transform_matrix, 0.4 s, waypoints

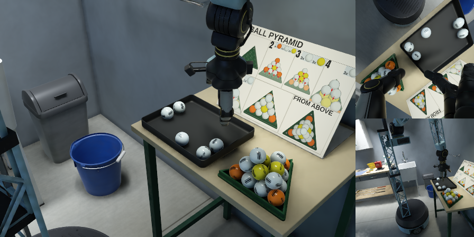R 411 -418 172, 12 9 -99, 80 58 15, 46, tips 0 -36 176, 30 120 161, 0 34 178, -30 125 157. Camera -353 -852 736, 66 51 -56, 59 -80 -3
matrix: -0.591 0.797 0.124 0.411 0.807 0.584 0.091 -0.418 0.000 0.154 -0.988 0.172; gripper: 0.046; thumb: 0.000 -0.036 0.176; index: 0.030 0.120 0.161; middle: 0.000 0.034 0.178; ring: -0.030 0.125 0.157

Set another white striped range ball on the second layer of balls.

matrix: -0.466 0.861 0.203 0.449 0.885 0.454 0.107 -0.285 0.000 0.230 -0.973 0.154; index: 0.030 0.124 0.156
